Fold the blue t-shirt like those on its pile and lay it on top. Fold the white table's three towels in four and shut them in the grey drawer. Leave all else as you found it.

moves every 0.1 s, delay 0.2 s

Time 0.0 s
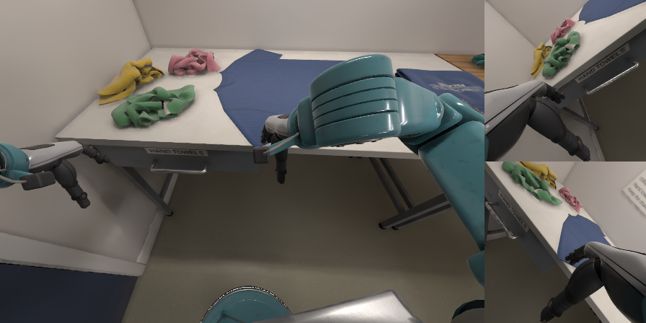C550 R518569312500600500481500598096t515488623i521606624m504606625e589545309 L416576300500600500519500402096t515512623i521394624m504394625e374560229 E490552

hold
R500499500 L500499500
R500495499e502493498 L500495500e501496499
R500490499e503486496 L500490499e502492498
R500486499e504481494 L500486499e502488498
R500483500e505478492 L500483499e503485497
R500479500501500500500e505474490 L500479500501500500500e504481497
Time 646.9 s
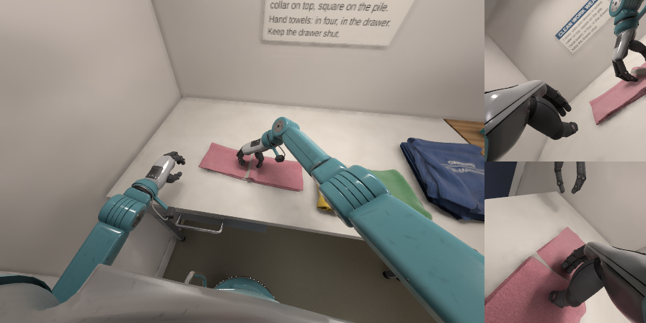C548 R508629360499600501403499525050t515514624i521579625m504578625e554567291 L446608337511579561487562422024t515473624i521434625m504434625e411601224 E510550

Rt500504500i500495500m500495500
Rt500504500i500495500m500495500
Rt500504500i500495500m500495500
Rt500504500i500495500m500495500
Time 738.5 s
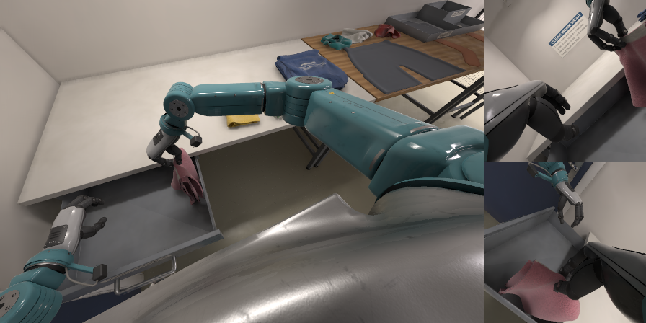C556 R445608319505600502407505463003t515530624i521548625m503549627e536556330 L401613283483584551526554420034t515478624i521429625m505428625e390565173 E475558

L525503517499497500500e516532520
L523502515e515527518
L518501511500498500500e514521513
L513501507
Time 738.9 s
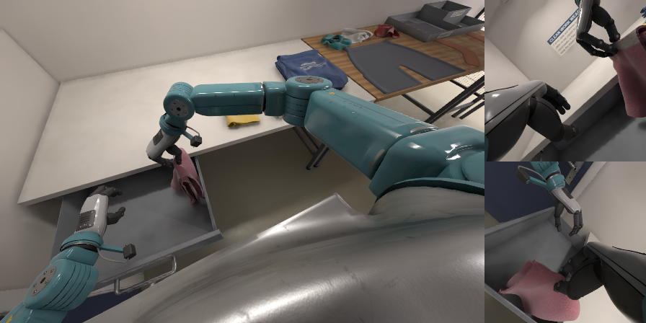C556 R445608319505600502407505463003t515530624i521548625m503549627e536556330 L411615291481585549530553421034t515478624i521429625m505428625e396581181 E475558

hold
hold
hold
hold
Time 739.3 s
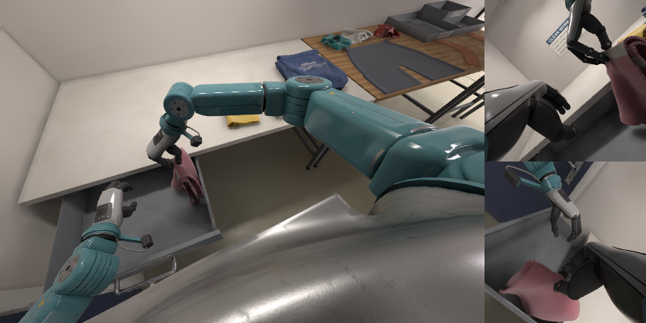C556 R445608319505600502407505463003t515530624i521548625m503549627e535556330 L416615294480585549531553421034t515478624i521429625m505428625e401587185 E475558

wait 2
R501500501
R502500501 B500500502
R503500501500501500500 B500500503
R504500502 B500501505
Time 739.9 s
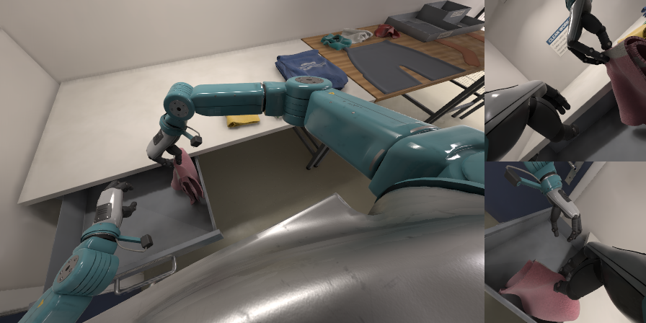C556 R445608319505600502407505463003t515530624i521548625m503549627e536556330 L416615294480585549531553421034t515478624i521429625m505428625e401587185 E475558

R505500503500501500500 B500501506
R505499503500501500500 B500501507
R507499504500502500500 B500501508
R508500505500502500500 B500501509
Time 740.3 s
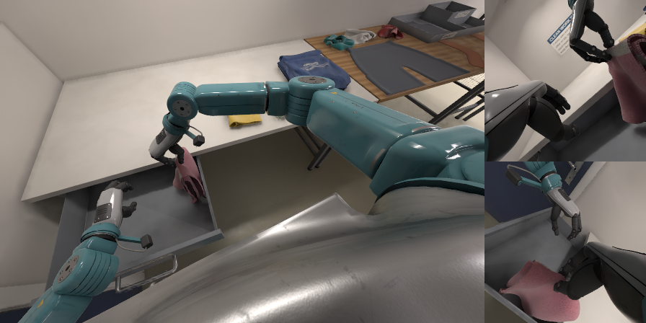C556 R447608320505600502407505464003t515530624i521548625m503549627e537556330 L416615294480585549531553421034t515478624i521429625m505428625e401587185 E475558

R509500505500502500500 B500501510
R510500506500502500500 B500501512
R511500506500503500500 B500501513
R512500506500503500500 B500501514
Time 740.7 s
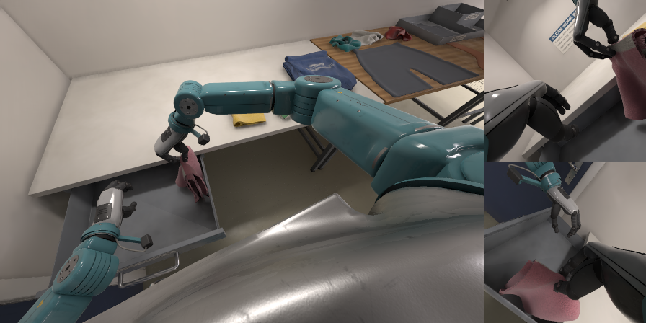C556 R450608322505600502406505467003t515530624i521548625m503549627e541556331 L416615294480585549531553421034t515478624i521429625m505428625e401587185 E475558

R513499506500503499500 B500501514
R514499507500503499500 B500502515
R515500508500503500500 B500502517
R516500507500504500500 B500502518
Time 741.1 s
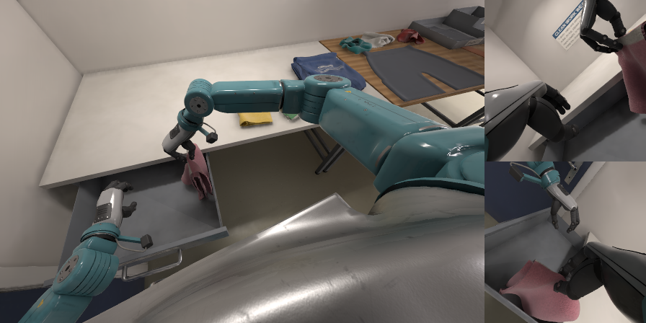C556 R455608325505600502404505472003t515530624i521548625m503549627e547556332 L416615294480585549531553421034t515478624i521429625m505428625e401587185 E475558

R517500508500504500500 B500502519
R518500508500504500500 B500502519
R518500507500504500500 B500502520
R519500507500504500500 B500502521
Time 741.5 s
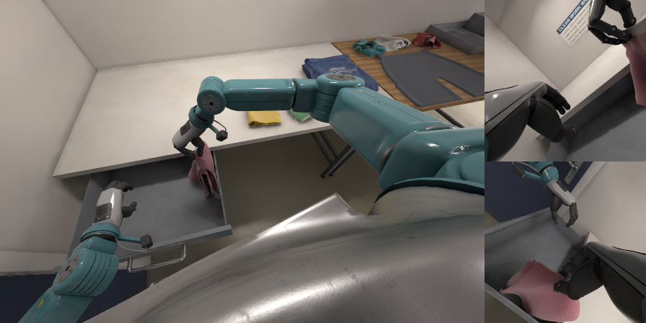C556 R462608328505600501403505477003t515530624i521548625m503549627e554556333 L416615294480585549531553421034t515478624i521429625m505428625e400587185 E475558

R520500507500504499500 B500502521
R520500507500505499500e520495500 B500502522
R521500507500505500500e521495499 B500502523
R522500507499505500500e523496498 B500502523
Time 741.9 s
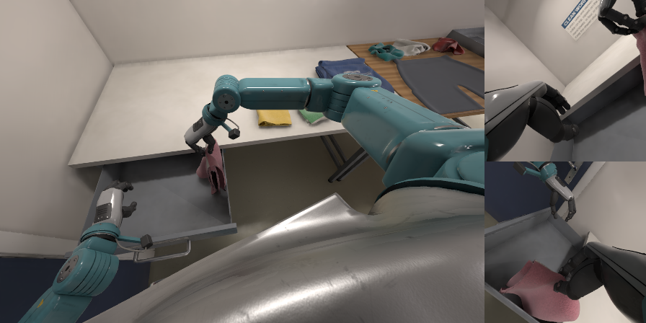C556 R470608331505600501402505483003t515530624i521548625m503549627e562556333 L416615294480585549531553421034t515478624i521429625m505428625e400587185 E475558

R522500506499505500500 B500502523
R522500506500505500500 B500502523
R523499505500505500500 B500503524
R523499505500505500500 B500503524
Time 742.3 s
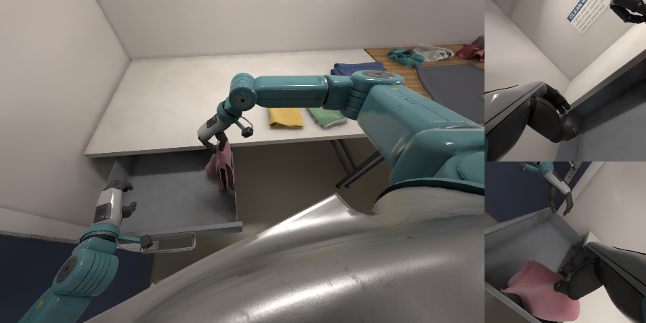C556 R479608334505600500401505491003t515530624i521548625m503549627e572554332 L416615294480585549531553421034t515478624i521429625m505428625e400587185 E475558

R523500505500505499500 B500502524
R524501505500505499500 B500502524
R524500504500505500500 B500502524
R523499503500505500500 B500503524
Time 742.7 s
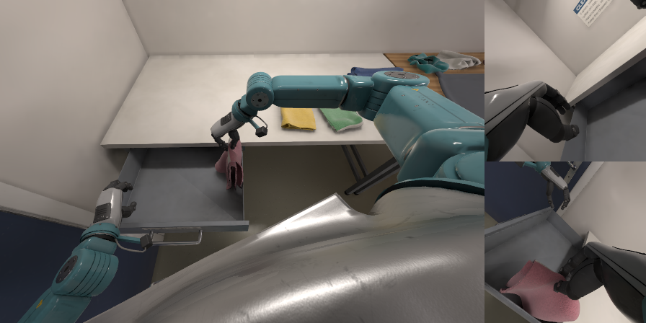C556 R489608336505600500400505499003t515530624i521548625m503549627e581553329 L416615294480585549531553421034t515478624i521429625m505428625e401587185 E475558

R523499503500505500500 B500503524
R523500502500504500500 B500502524
R523501502500504500500 B500502524
R523500502500505500500 B500502523
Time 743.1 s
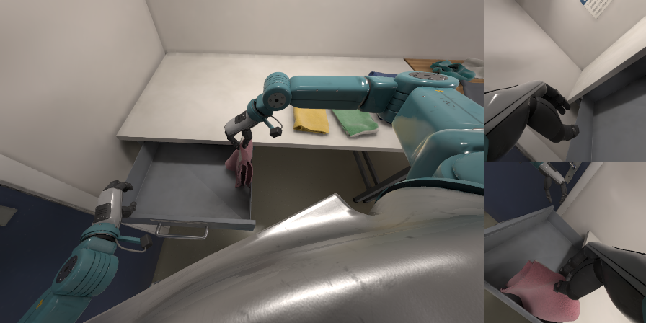C556 R499608338505600500400505507003t515530624i521548625m503549627e591551326 L416615294480585549531553421034t515478624i521429625m505428625e400587185 E475558

R522500501500505499500 B500503522
R522500501500505499500 B500503522
R521500500499505500500 B500502522
R521500500500504500500 B500502521
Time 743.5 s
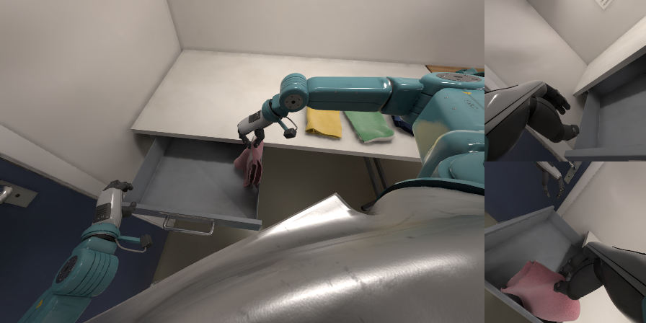C556 R509608339505600500401505514003t515530624i521548625m503549627e599549321 L416615294480585549531553421034t515478624i521429625m505428625e400587185 E475558

R521500500500504500500 B499502521
R519500499500504500500 B499502520
R518499498500504500500 B500502519
R518500499500504500500 B501502518
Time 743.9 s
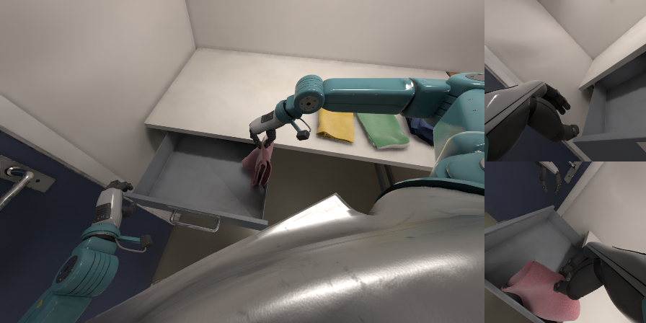C556 R518608339505600499402505520003t515530624i521548625m503549627e607546316 L416615294480585549531553421034t515478624i521429625m505428625e400587185 E475558

R517500500500504500500 B500501517
R516500498499503500500 B500501516
R515499498500503500500 B500502515
R514500499500503499500 B500502514
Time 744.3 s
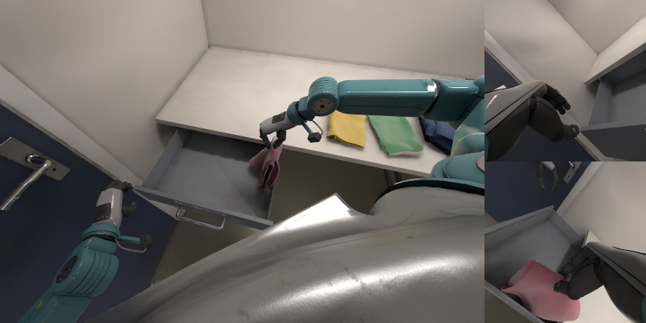C556 R525608338505600499404505526003t515530624i521548625m503549627e613543310 L416615294480585549531553421034t515478624i521429625m505428625e401587185 E475558

R513500498500503499500 B500501514
R512500498500502500500 B500501513
R511500498500502500500 B500501511
R509500498500502500500 B500501509
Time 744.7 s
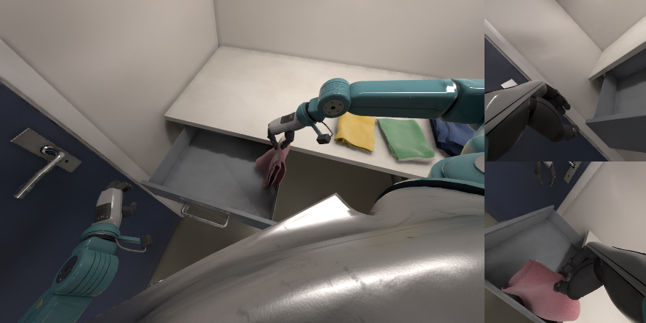C556 R531608338505600499405506531003t515530625i521548625m503549627e617540306 L416615294480585549531553421034t515478624i521429625m505428625e401587185 E475558

R508500499500502500500 B500501508
R508500499 B500501508
R506500499500501500500 B500501507
R505500499 B500500505
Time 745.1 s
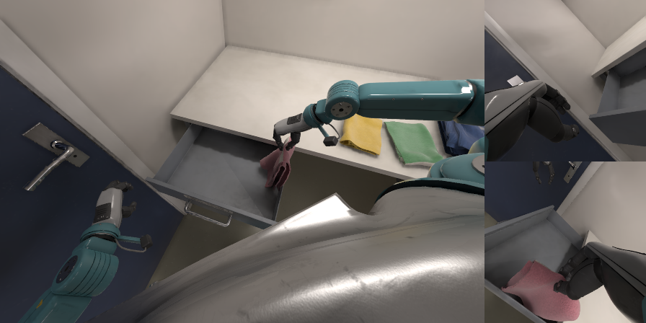C556 R535608337505600499406505534003t515530625i521548625m503549627e619538303 L416615294480585549531553421034t515478624i521429625m505428625e400587185 E475558

R504500499500501500500 B500500504
hold
R501500500
hold
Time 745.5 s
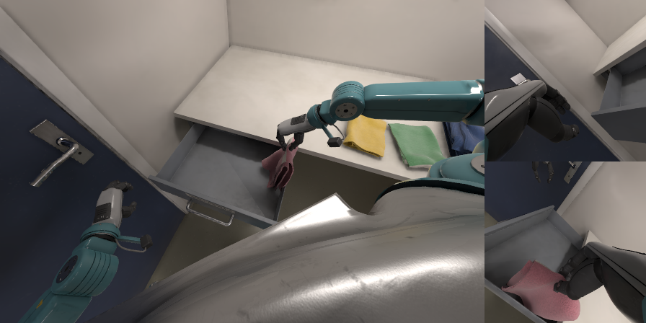C556 R538608337505600499407505535003t515530625i521548625m503549627e620537301 L416615294480585549531553421034t515478624i521429625m505428625e400587185 E475558

hold
hold
hold
hold
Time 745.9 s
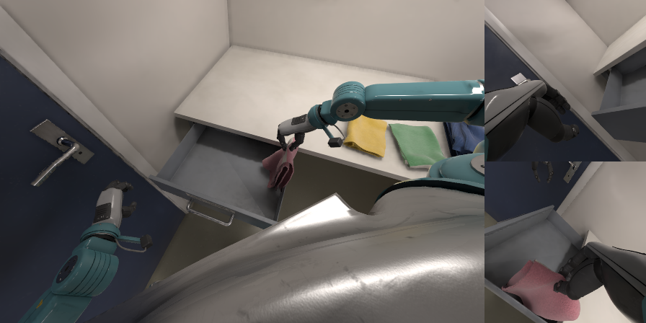C556 R538608337505600498407505535003t515530625i521548625m503549627e620537301 L416615294480585549531553421034t515478624i521429625m505428625e400587185 E475558

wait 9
R495499501500500501500
R490498503501500503500
R484497505502499505500
R480497507502499506500
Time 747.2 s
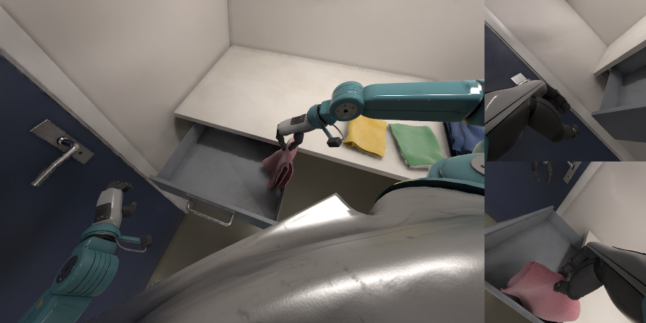C556 R537608337504600499407504536003t515530625i521548625m503549627e620537301 L416615294480585549531553421034t515478624i521429625m505428625e400587185 E475558

R477497507502499506500
R477497507503499506500
R478498507503499507500
R478498507502500507500
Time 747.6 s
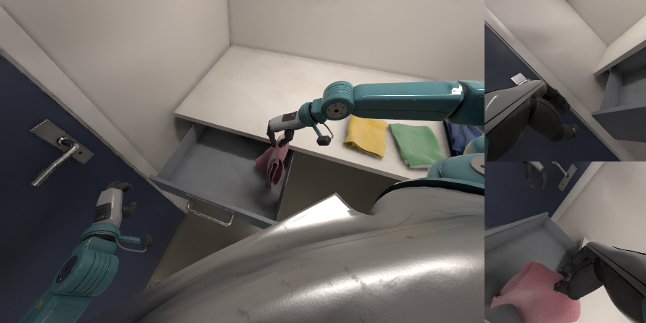C556 R528607340496600501406495534003t515530624i521548625m503549627e617540305 L416615294480585549531553421034t515478624i521429625m505428625e400587185 E475558

R477498508502500507500
R477498508503499506500
R477498508503499506500
R478499508503499507500
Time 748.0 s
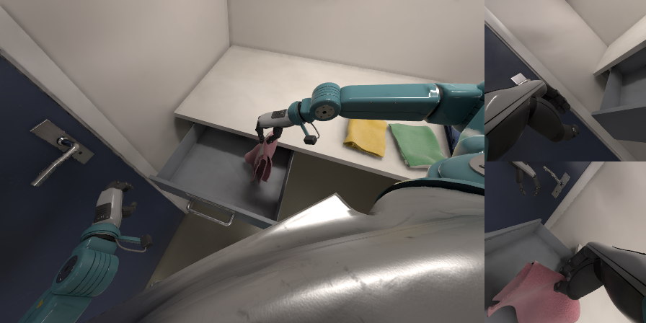C556 R518606343486599505407485534003t515530624i521548625m503549627e613544309 L416615294480585549531553421034t515478624i521429625m505428625e400587185 E475558

R478500508502500507500
R478500508502500507500
R478500508503500507500
R478500508503500506500
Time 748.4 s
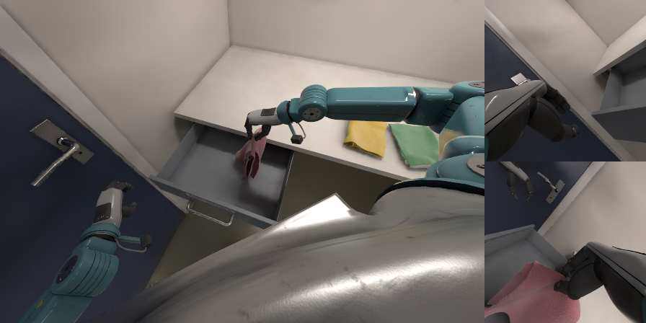C556 R509605346478597508408476532003t515531624i521548625m503549627e609548313 L416615294480585549531553421034t515478624i521429625m505428625e400587185 E475558

R477500508503500506500
R477500508503500507500
R478501508502500507500
R478501509502500506500
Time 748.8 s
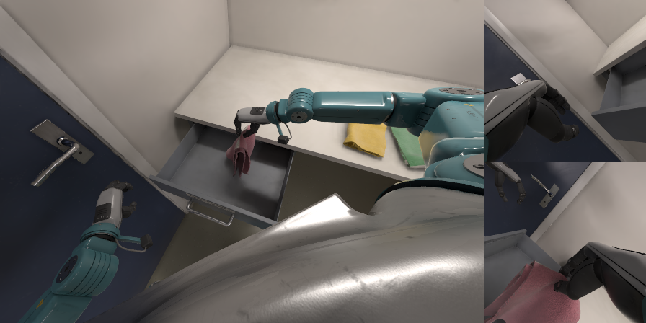C556 R498605350468594511411466531003t515531624i521549625m503550627e603553317 L416615294480585549531553421034t515478624i521429625m505428625e400587185 E475558

R478501509503500506500
R478501508503500506500
R478501508502500507500
R477501509502500507500
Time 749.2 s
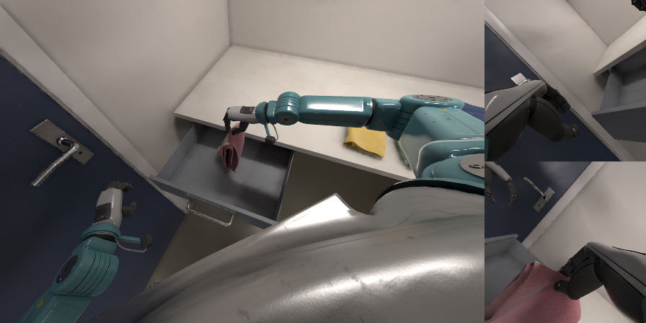C556 R489606353460591514414458530003t515531624i521549625m503550627e597559319 L416615294480585549531553421034t515478624i521429625m505428625e400587185 E475558

R477501509503500507500
R478501508503500506500
R478501508503500506500
R478501508503500506500
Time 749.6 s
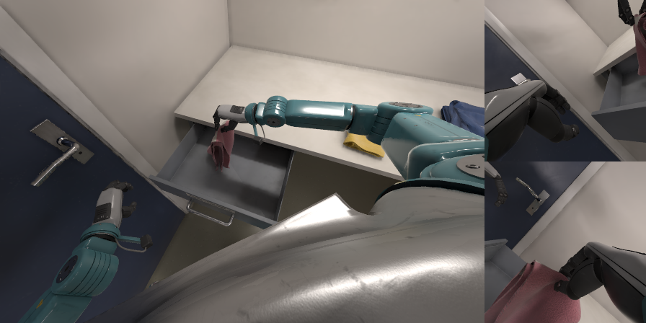C556 R478606357451585517419448528003t515532624i521549625m503550628e589565321 L416615294480585549531553421034t515478624i521429625m505428625e400587185 E475558

R478502509502500506500
R478502509502500506500
R478503509502500506500
R478504508502500505500
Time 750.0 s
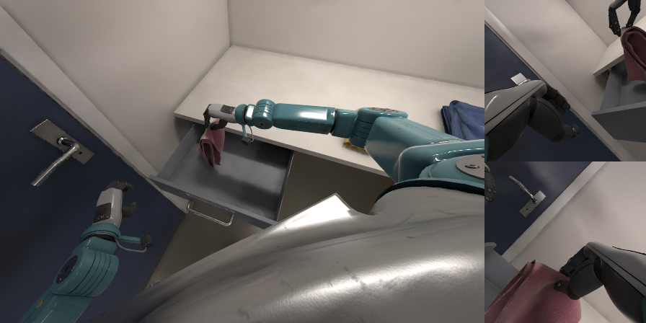C556 R468607361444581519424441526003t515532624i521549625m503550628e581569322 L416615294480585549531553421034t515478624i521429625m505428625e400587185 E475558

R477504508502500505500
R477504508502501506500
R478504508502501506500
R479505508502500505500
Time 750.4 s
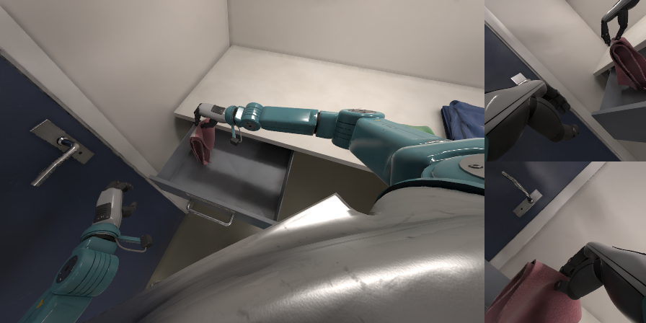C556 R459608364438576521428435525003t515532624i521550625m503550628e571572324 L416615294480585549531553421034t515478624i521429625m505428625e400587185 E475558

R482503507502500504500
R487503505502500503500
Ri496473485
R499500501
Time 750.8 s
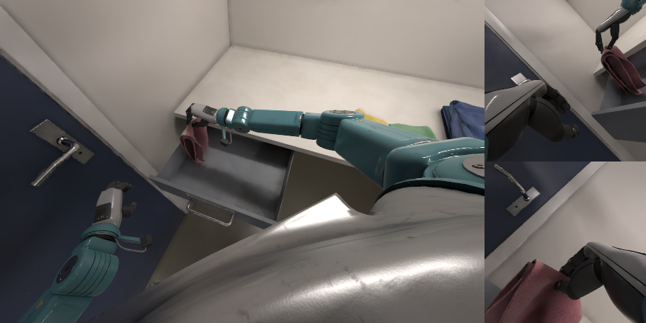C556 R449610368433570523434429523003t515532624i521550625m503550628e562573324 L416615294480585549531553421034t515478624i521429625m505428625e401587185 E475558

R500500500
hold
hold
hold
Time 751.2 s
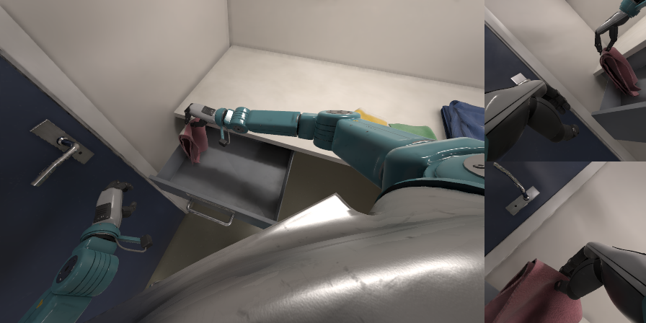C556 R448610368432570524434428523003t515532624i522550626m503550628e559573325 L416615294480585549531553421034t515478624i521429625m505428625e400587185 E475558

hold
hold
hold
hold
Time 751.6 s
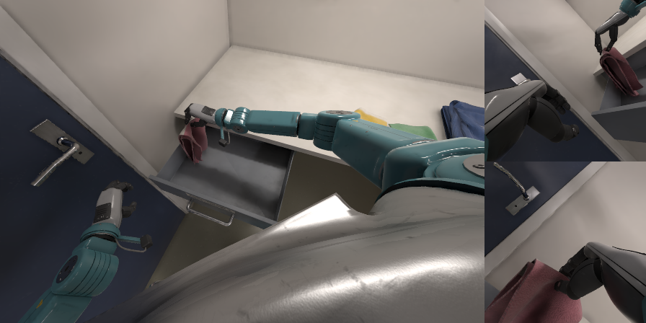C556 R448610368432570524434428523003t515532624i522550626m503550628e559574325 L416615294480585549531553421034t515478624i521429625m505428625e400587185 E475558

hold
hold
hold
hold
